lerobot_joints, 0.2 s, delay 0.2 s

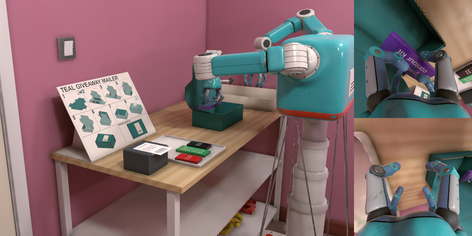R joints 106 83 -111 128 105 -50 13, 373 -258 162, 6 27 -96, 73 65 23, 70, tips 0 -41 123, 41 0 123, 0 42 123, -41 0 123. L joints 80 30 -70 91 82 -91 74, 455 64 115, 0 1 -100, -100 3 0, 52, tips 0 23 121, 19 0 91, 0 -43 128, -20 0 91. Torso joints 436. Base. Camera -304 1642 535, 50 -82 -27, -86 -52 0
{"right_j1.pos": 105.6, "right_j2.pos": 83.0, "right_j3.pos": -110.6, "right_j4.pos": 128.3, "right_j5.pos": 104.6, "right_j6.pos": -50.4, "right_j7.pos": 13.2, "right_grip.pos": 55, "right_thumb_x.pos": 0.0, "right_thumb_y.pos": -41.3, "right_thumb_z.pos": 123.0, "right_index_x.pos": 41.3, "right_index_y.pos": 0.0, "right_index_z.pos": 122.8, "right_middle_x.pos": 0.0, "right_middle_y.pos": 41.8, "right_middle_z.pos": 123.2, "right_ring_x.pos": -40.9, "right_ring_y.pos": 0.0, "right_ring_z.pos": 122.7, "left_j1.pos": 79.6, "left_j2.pos": 30.1, "left_j3.pos": -69.9, "left_j4.pos": 90.7, "left_j5.pos": 82.4, "left_j6.pos": -91.2, "left_j7.pos": 73.6, "left_grip.pos": 41, "left_thumb_x.pos": 0.0, "left_thumb_y.pos": 22.6, "left_thumb_z.pos": 121.4, "left_index_x.pos": 19.4, "left_index_y.pos": 0.0, "left_index_z.pos": 91.4, "left_middle_x.pos": 0.0, "left_middle_y.pos": -42.9, "left_middle_z.pos": 127.6, "left_ring_x.pos": -19.5, "left_ring_y.pos": 0.0, "left_ring_z.pos": 90.8, "t1.pos": 436.3, "forward.pos": 0.0, "left.pos": 0.0, "turn_left.pos": 0.0}

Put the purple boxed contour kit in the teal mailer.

{"right_j1.pos": 105.6, "right_j2.pos": 83.0, "right_j3.pos": -110.6, "right_j4.pos": 128.3, "right_j5.pos": 104.6, "right_j6.pos": -50.4, "right_j7.pos": 13.2, "right_grip.pos": 56, "right_thumb_x.pos": 0.0, "right_thumb_y.pos": -41.2, "right_thumb_z.pos": 123.1, "right_index_x.pos": 41.6, "right_index_y.pos": 0.0, "right_index_z.pos": 122.8, "right_middle_x.pos": 0.0, "right_middle_y.pos": 42.1, "right_middle_z.pos": 122.7, "right_ring_x.pos": -41.2, "right_ring_y.pos": 0.0, "right_ring_z.pos": 122.8, "left_j1.pos": 83.3, "left_j2.pos": 18.4, "left_j3.pos": -70.4, "left_j4.pos": 79.2, "left_j5.pos": 82.0, "left_j6.pos": -91.3, "left_j7.pos": 74.0, "left_grip.pos": 30, "left_thumb_x.pos": 0.0, "left_thumb_y.pos": 9.5, "left_thumb_z.pos": 115.4, "left_index_x.pos": 19.5, "left_index_y.pos": 0.0, "left_index_z.pos": 91.3, "left_middle_x.pos": 0.0, "left_middle_y.pos": -21.2, "left_middle_z.pos": 124.1, "left_ring_x.pos": -19.6, "left_ring_y.pos": 0.0, "left_ring_z.pos": 90.8, "t1.pos": 436.3, "forward.pos": 0.0, "left.pos": 0.0, "turn_left.pos": 0.0}
